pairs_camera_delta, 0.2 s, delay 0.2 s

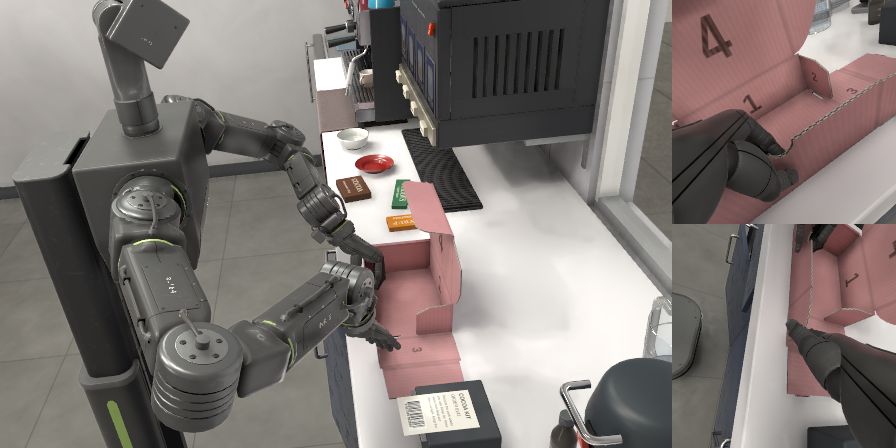R 34 243 1069, -7 97 23, 47 -17 87, 24, tips 47 87 63, 23 121 81, 4 127 88, -14 119 86, -34 104 71. L 68 135 1325, 6 98 19, -99 3 12, 0, tips 13 -35 103, 14 -44 104, 4 -44 104, -11 -42 102, -24 -43 92. Base. Camera 1725, -8 -85 -51

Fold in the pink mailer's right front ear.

R: position x=-50 y=+6 z=+37 rotation rx=+0.6 ry=+6.4 rz=+4.4 grip=+1 thumb thumb_x=+0 thumb_y=+0 thumb_z=+0 index index_x=+0 index_y=+0 index_z=+0 middle middle_x=+0 middle_y=+3 middle_z=-4 ring ring_x=+0 ring_y=+2 ring_z=-4 little little_x=+0 little_y=+1 little_z=+0 | L: position x=+0 y=+5 z=+3 rotation rx=+0.1 ry=-0.3 rz=+0.3 thumb thumb_x=-1 thumb_y=-22 thumb_z=-11 index index_x=+3 index_y=+14 index_z=-7 middle middle_x=+0 middle_y=+6 middle_z=-3 ring ring_x=+1 ring_y=+4 ring_z=-2 little little_x=+0 little_y=+0 little_z=+0 | base forward=+0 left=+0 turn_left=+0.0
